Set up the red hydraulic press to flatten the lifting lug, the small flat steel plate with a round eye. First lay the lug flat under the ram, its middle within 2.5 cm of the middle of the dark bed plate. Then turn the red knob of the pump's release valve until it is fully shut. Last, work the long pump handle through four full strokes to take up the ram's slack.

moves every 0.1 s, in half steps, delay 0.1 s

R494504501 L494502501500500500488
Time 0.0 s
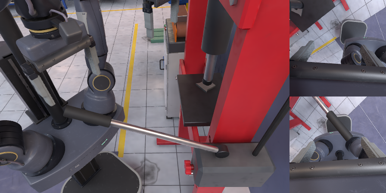C544 R455569333500600500434500425110e379541325 L508569394500600500434500425110e442542430

R494502501 L498508506498500499500
L503520515495502496500
L515542530491504493500
L525564546486506489500
L535578559482508488500
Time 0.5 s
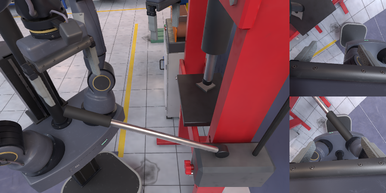C544 R455569333500600500434500425110e379541325 L511575398503600494433498426098e437542429

L540586565480508487500
L542588566480508487500
L542588566480508487500
L543586565479506488500
L543586565479506488500
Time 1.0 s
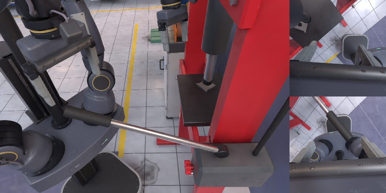C544 R455569333500600500434500425110e379541325 L523598416513596475427492432098e432542428

L543584565480506487500
L545586566480506487500
L545584562480504487500
L544584560481502485500
L542584559484502482500
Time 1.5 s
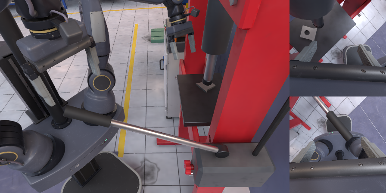C544 R455569333500600500434500425110e379541325 L536621433521587455423487438098e448543431

L541584558485502480500
L542588556483500479500
L542590556485498478500e610562552
L540588555487496474500
L535580549488496473500
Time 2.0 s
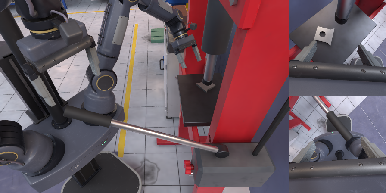C544 R455569333500600500434500425110e378541325 L548644448536574443421492439098e474552439

L525566536492498478500
L517544524495498483500
L508520509497500490500
L500508503
hold
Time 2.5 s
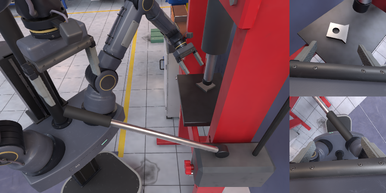C544 R455569333500600500434500425110e378541325 L554657455547564439421500438098e485563449

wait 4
L494500498
hold
hold
L497502498
L506512487
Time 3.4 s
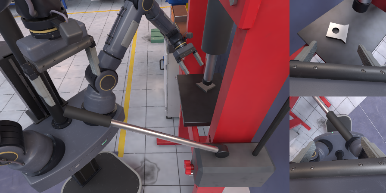C544 R455569333500600500434500425110e378541325 L554657455547564440421500438098e485563449

L520526472
L531540458
L537546450
L535544453500498500500
L528536461
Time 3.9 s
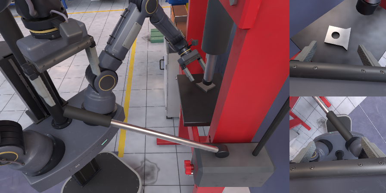C544 R455569333500600500434500425110e378541325 L561664447547564440421500438098e490567449

L517524472
L508514483
L502508494
hold
hold
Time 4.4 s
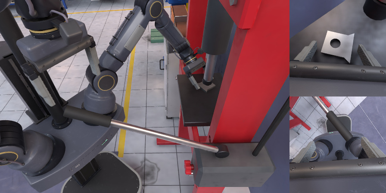C544 R455569333500600500434500425110e378541325 L566670441547564440422500438098e494570449

L496498499500500500460
L496498499500500500460
L496500499500500497460
L496500499500500497460
L494500501500500500460
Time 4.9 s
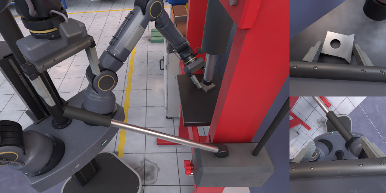C544 R455569333500600500434500425110e378541325 L566670441548564440422500438070e494570449

L496500499500500500490
L497498500500500500490
L497484500500500500490
L496470499
L496476499
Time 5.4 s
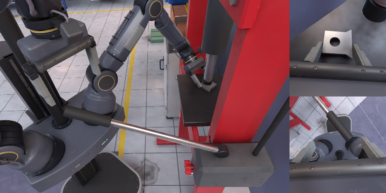C544 R455569333500600500434500425110e378541325 L566668441548564440422500438070e494570448

L494488501
hold
hold
L496500499
hold
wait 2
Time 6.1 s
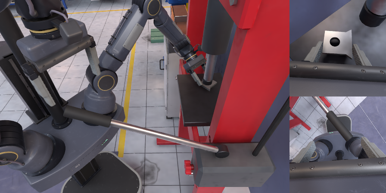C544 R455569333500600500434500425110e378541325 L566666441548564440422500438070e492568448

L489498491498498499500
L481498479498494499500
L475498464500486500500
L474498456500482500500
L476502453498478499500
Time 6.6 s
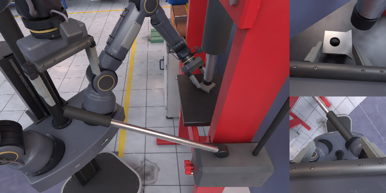C544 R455569333500600500434500425110e378541325 L563666435552564444426500432070e490565446

L480508458497478500500
L483516464499482502500
L487520474500486500500
L490518484
L492514494500496500520
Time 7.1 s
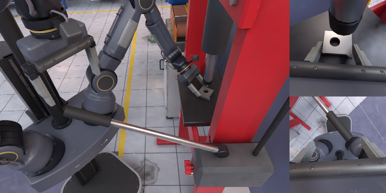C544 R455569333500600500434500425110e378541325 L559669426560564453439500421070e486561444

hold
hold
hold
hold
hold
hold
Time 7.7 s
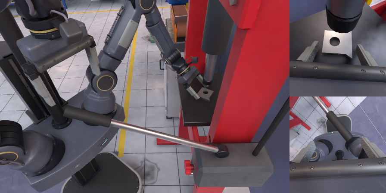C544 R455569333500600500434500425110e378541325 L559670426561564453439500420090e487561444

hold
R506510489499498494470 L488492506
R520520478500494487500 L477482510
R542536460501488480500 L456468516
R559552445498482473500 L439456523
R569562435496478469500 L426452526
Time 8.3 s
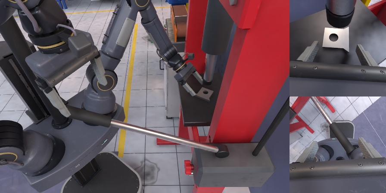C544 R462574327510599500440506421089e378541323 L553665429561564454440500420090e483558443

R574566433495476468500 L417454524
R574570433493476467500 L415458520
R573574438491476467500 L414462518
R567576441488474470500 L418466516
R562578447485472470500 L426472513
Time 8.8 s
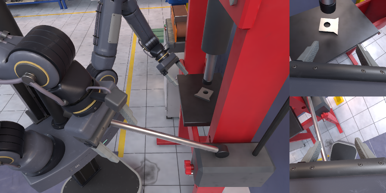C544 R482592310537593500462515409080e378542319 L532653434561564454440500420090e466548437

R560586453482470471500 L444480509
R557588461481470472500 L462488506
R552592470480470471500 L480496502
R546596480478468470500
R538594494475468470500
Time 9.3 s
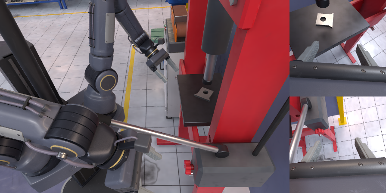C544 R499615299560580499491505401080e385544314 L522649436561564453439500420090e458544432

R533592506475470470500
R528588520478474467500
R525584530477478464500
R520574539479482463500 L496500502
R517566546479484463500
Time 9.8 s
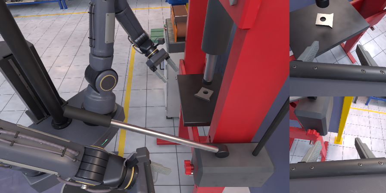C544 R508638303580559500513482403080e396550302 L522649436561564453439500420090e458544432

R514558550480488461500
R515552552481492459500e610566490
R515546552484496456500
R513542551484500456500
R511534550485502458500
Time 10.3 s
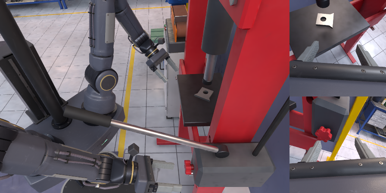C544 R513652317596527499511460409080e420565296 L522649436561564453439500420090e458544432

R510528546486502460500
R505518532488502470500
R501512521493502479500
R498504509497502490500
hold
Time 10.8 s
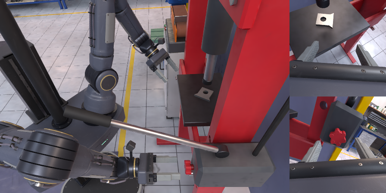C544 R515658326600501496497450413080e440585300 L522649436561564453439500420090e458544432

hold
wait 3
R494502498 L495502503
hold
L496502502
hold
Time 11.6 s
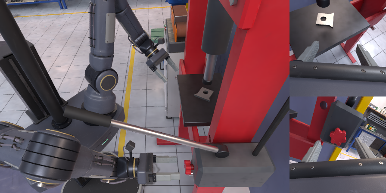C544 R515658326600500496497450413080e441586301 L522650437561564453439500420090e458544432

hold
R510500500501500498486
R526500500
R537500499
R538500497
R530500498
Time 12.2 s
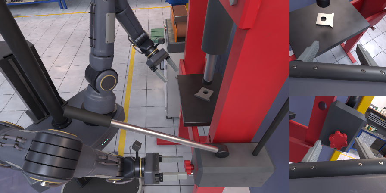C544 R521658326600500496496451413072e442587301 L522650437561564453439500420090e458544432

R518500499
hold
hold
hold
R497500500498500499460
R497500500498500499460
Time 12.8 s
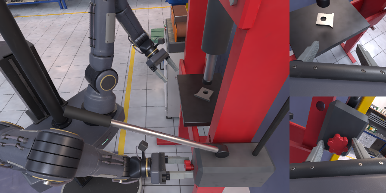C544 R525657326600500496496451413066e442587302 L522649436561564453439500420090e458544432

R496502499500500500460
R496502499
R496500499500500500460
R496502502500500500460
R496502502500500500490
R496502502500500500490
R497502500511500499490
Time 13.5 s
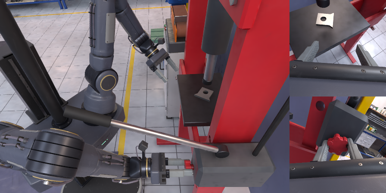C544 R525657326600500496496450413044e442587302 L522649436561564453439500420090e458544432

R497502500532500498500
R496502502558500498500
R496502502582500496500
R496502502598500496500
R496502502609500495500
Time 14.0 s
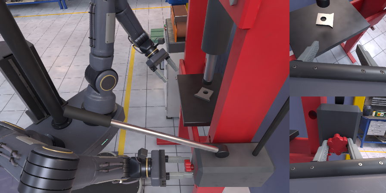C544 R525657326600500496496495400044e440591295 L522649436561564453439500420090e458544432

R496502502612500494500
R496502502612500494500
R496502502609500495500
R496502502609500495500
R496502502612500494500
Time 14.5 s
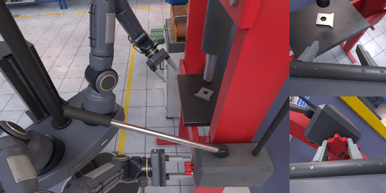C544 R525657325600500496497581441044e433606277 L522649436561564453439500420090e458544432

R496502502612500494500
R496502502612500494500e472612475
R496500502612500494500
R496500502612500494500
R496500502606500495500
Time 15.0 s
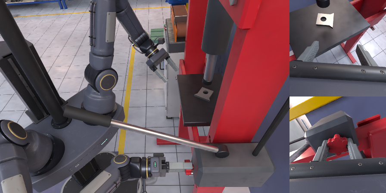C544 R525658325600500496501593537044e422632266 L522649436561564453439500420090e459544433

R496500502593502495500
R496500502578502495500
R496500502554502497500
R496500502532502498500e510524513
R496500502517502498500
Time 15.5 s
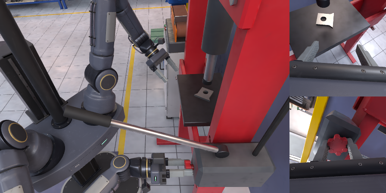C544 R525658325600500496503549587044e414654267 L522649437561564453439500420090e459544433

hold
hold
hold
R496498502511500499522
hold
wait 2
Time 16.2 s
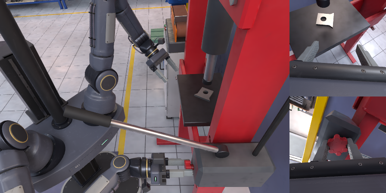C544 R525658326600500496503548588048e414654267 L522649436561564453439500420090e458544432

hold
hold
R496502499
R480500499
R464494497499496502500
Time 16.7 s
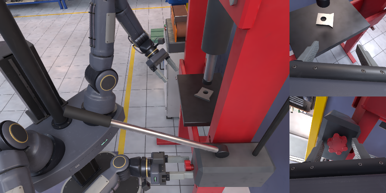C544 R525657326600500496504544590066e414655268 L522650436561564453439500420090e458544432

R450474489492484507500
R444452481484472510500
R448434479478464511500
R457424481477460510500
R461416484478460505500
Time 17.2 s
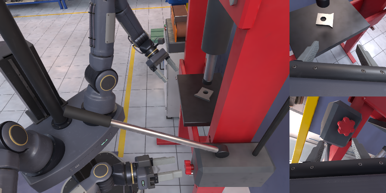C544 R513646322598508517482554582066e401637256 L522649436561564453439500420090e458544432

R459412488482460501500
R452416493482460496500
R445416495482460493500
R439418500483460489500
R432420502486460486500
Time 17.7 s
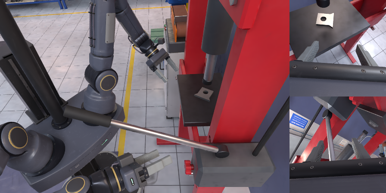C544 R501623320586513549457567560066e381608253 L522649437561564453439500420090e458544432

R425424504485458483500
R423432507485458483500e487516497
R420436511485456483500
R416438512487454482500
R414444518487452482500
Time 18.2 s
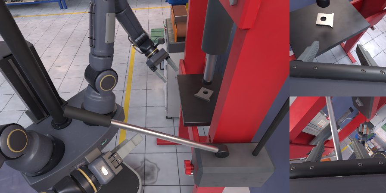C544 R481604322563511577450581530066e367609253 L522649436561564453439500420090e458544432

R416450525488452483500
R426460541490456484500
R441470555491460485500e564500497
R467486551495474491500e568502498
R489498537500488497500e558498500
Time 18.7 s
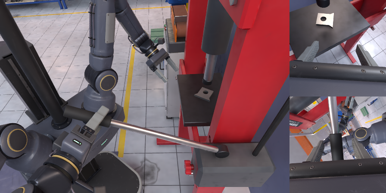C544 R464592332532514594455589502066e370610253 L522650437561564453439500420090e458544432

R497502520500496500500
R497502508
hold
hold
R498500496500500500460
R499500494502498501460
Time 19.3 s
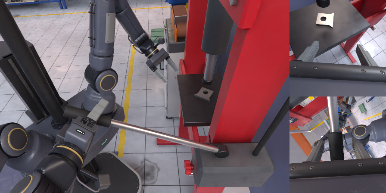C544 R464592336529514595455590500066e374610253 L522649436561564453439500420090e459544432

R498500496502498501460
R496504499501500498460
R488516498501500493460
R480532499500500487466
R467566499498500480500
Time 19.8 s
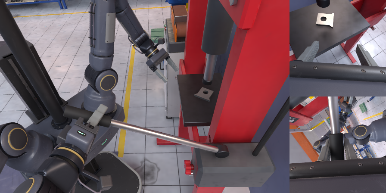C544 R464592335529512595457590501027e374611252 L522649437561564453439500420090e459544432

R460592499497500472500
R460614499496500466500e483610499
R464622500496498463500
R473626499496498463500
R480630499497498462500
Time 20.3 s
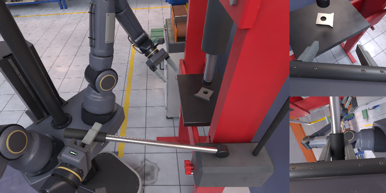C544 R457613335532506595480598500028e365634252 L522650437561564453439500420090e458544432

R488632498497498462500e499628537
R496628499496498463500e505620545
R504626498497500465500e512602546
R510618497498500468500e516566531
R511596499497500475500e521530512
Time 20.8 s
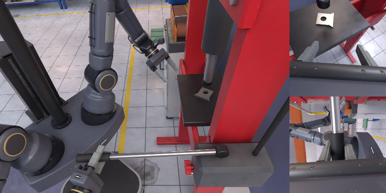C544 R455642336532496595512599500028e359664263 L522650437561564453439500420090e459544432

R510572497495500483500e526508500
R507550498495500491500e525502497
hold
hold
R501524498
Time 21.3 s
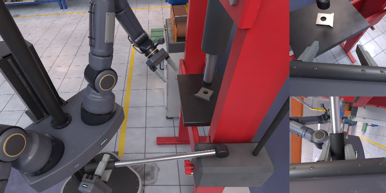C544 R457653335531493595524597499028e360667264 L522650437561564453439500420090e459544432

R501522498
R497508498498500503500
R494488498498500509500
R488462498498500516500
R487438497499500524500
R490418497498500529500e527408460
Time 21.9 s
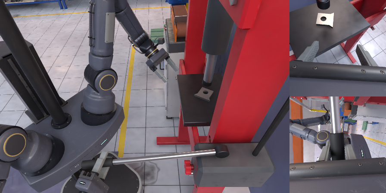C544 R456646336532495595516599500027e359660261 L522650437561564453439500420090e459544432

R494406498498500532500e530400462
R501404496499500533500
R508404496501500534500
R515402494501500534500
R522406495499500533500
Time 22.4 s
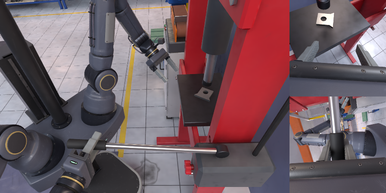C544 R456618336531505595484599500027e362631253 L522650437561564453439500420090e459544432

R527412496501500531500e560402502
R528418494500502528500
R522442495499502520500
R514468496500502513500
R497504495500502500500
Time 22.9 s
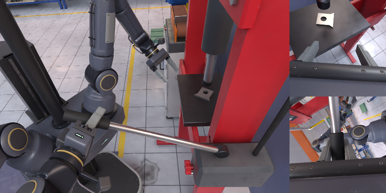C544 R463593335528513595457590501027e371605254 L522650437561564453439500420090e458544432

R482534496499502489500
R470568496499500479500
R463594496498500470500
R463614496497500465500e490608490
R467622497497498465500e495622496
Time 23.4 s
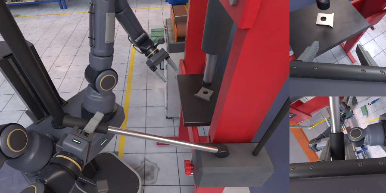C544 R460602336531510595467595501027e367613252 L522649437561564453439500420090e458544432

R473630496497498462500
R482628496497500462500
R491630495499500463500
R498630496497500465500e511622532
R507626495497500465500
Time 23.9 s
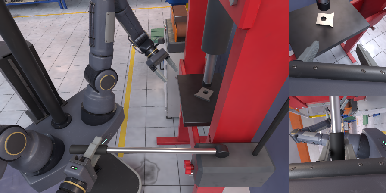C544 R454631336533500595500600500028e359645255 L522649437561564453439500420090e459544432

R512618494496500466500
R514598496497500475500
R512570494497500485500
R504534495497500495500
R498500496498500506500
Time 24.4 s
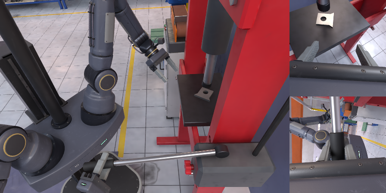C544 R456652336531493595523597500028e359665264 L522649437561564453439500420090e459544432

R491464495498500519500e518456474
R489436494497500526500
R492418494498500529500
R497408495501500531500
R503404492502500532500e539394470
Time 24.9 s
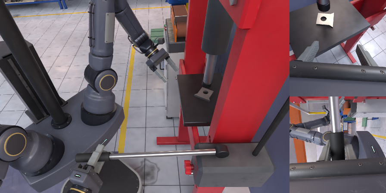C544 R454636336532500595504600499027e359649257 L522650437561564453439500420090e459544432

R511404493501502534500e543392478
R517402491499502533500e550388486 Le509502507
R525404491499502533500
R529410492501502531500
R530420491500502528500
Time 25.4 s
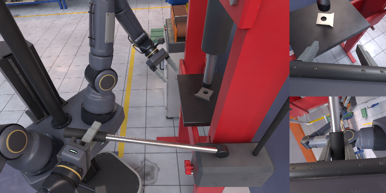C544 R458607336530509595472596500027e366619252 L522649437561564453439500420090e458544432

R525442491501502521500
R516466492500502513500
R506490492501502506500
hold
hold
